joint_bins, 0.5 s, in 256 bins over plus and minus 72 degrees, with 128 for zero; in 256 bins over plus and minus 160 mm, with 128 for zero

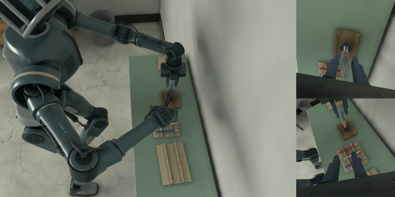R joints 86 61 -95 101 -62 52 -48, 488 -184 190, 15 64 -75, 97 -25 -2, 28. L joints 64 0 -54 60 49 -105 -47, 548 16 125, -1 0 -100, 100 -6 -1, 28. Torso joints 374. Base. Camera 374 -865 1154, 4 61 -79, 100 -8 0

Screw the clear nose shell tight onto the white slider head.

128 128 128 128 128 128 128 64 129 129 126 128 130 129 115 66 128 128 128 128
